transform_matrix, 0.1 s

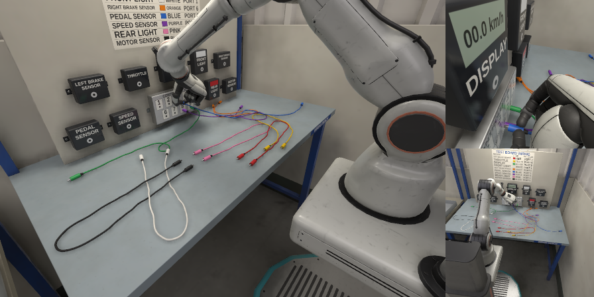R 828 -79 96, 48 3 -87, -8 -99 -8, 0, tips 24 52 155, 26 78 157, 9 64 89, -15 62 79, -31 60 72. Base. Camera 85 503 422, 57 -64 -52, -76 -65 -2
matrix: 0.871 -0.076 0.485 0.828 -0.105 -0.994 0.032 -0.079 0.480 -0.079 -0.874 0.096; gripper: 0.000; thumb: 0.024 0.052 0.155; index: 0.026 0.078 0.157; middle: 0.009 0.064 0.089; ring: -0.015 0.062 0.079; little: -0.031 0.060 0.072
base: 0.000 0.000 0.000

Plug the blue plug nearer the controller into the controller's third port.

matrix: 0.866 -0.099 0.490 0.835 -0.124 -0.992 0.019 -0.079 0.484 -0.077 -0.872 0.096; thumb: 0.027 0.067 0.147; index: 0.029 0.064 0.149; little: -0.031 0.059 0.072
